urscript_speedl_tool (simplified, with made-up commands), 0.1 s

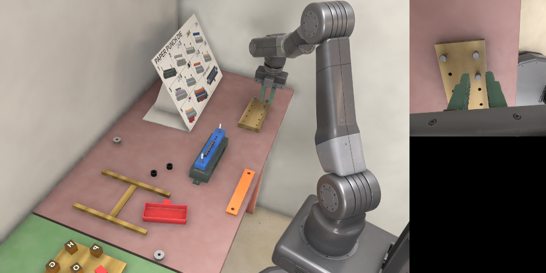R 293 844 1225, 0 100 0, 93 0 -37, 22. Base. Camera 908, 5 65 76, 100 -7 0

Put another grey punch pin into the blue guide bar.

speedl(in_tool([-0.002, -0.005, 0.054, 0.00, 0.00, 0.00]), a=5)
rq_move(204)
set_base([0.000, 0.000, 0.00])
